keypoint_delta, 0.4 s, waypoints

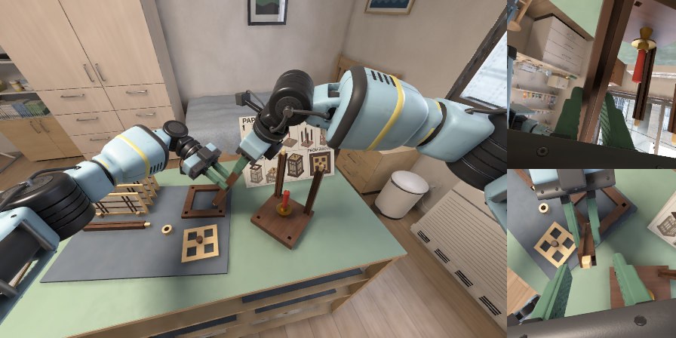R -25 298 364, -43 87 24, 48 -1 88, 48. L -78 390 386, 76 47 -45, 51 2 86, 21. Base. Camera 606, 0 66 75, 100 0 0

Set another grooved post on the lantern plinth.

R473552506499500498503504496 L500500500489500482511500518 B500500500
